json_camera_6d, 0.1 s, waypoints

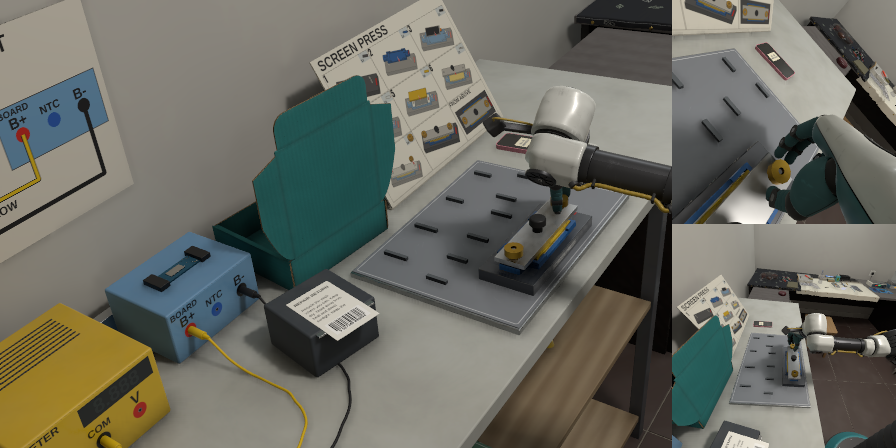R 361 -43 1312, 12 84 53, 34 -54 77, 33, tips 14 23 125, 24 71 125, 6 72 125, -10 41 61, -22 40 56. Base. Camera 771, -12 -84 -53
{"arm": {"position": [0.361, -0.043, 1.312], "rotation": [-0.933, -0.086, 0.349, 0.338, -0.541, 0.770], "gripper": 0.033, "thumb": [0.014, 0.023, 0.125], "index": [0.024, 0.071, 0.125], "middle": [0.006, 0.072, 0.125], "ring": [-0.010, 0.041, 0.061], "little": [-0.022, 0.040, 0.056]}, "base": [0.000, 0.000, 0.000]}

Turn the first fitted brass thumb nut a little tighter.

{"arm": {"position": [0.362, -0.043, 1.312], "rotation": [-0.981, 0.021, 0.192, 0.150, -0.547, 0.824], "gripper": 0.032, "thumb": [0.014, 0.022, 0.124], "index": [0.024, 0.070, 0.125], "middle": [0.006, 0.070, 0.125], "ring": [-0.010, 0.041, 0.063], "little": [-0.021, 0.039, 0.057]}, "base": [0.000, 0.000, 0.000]}
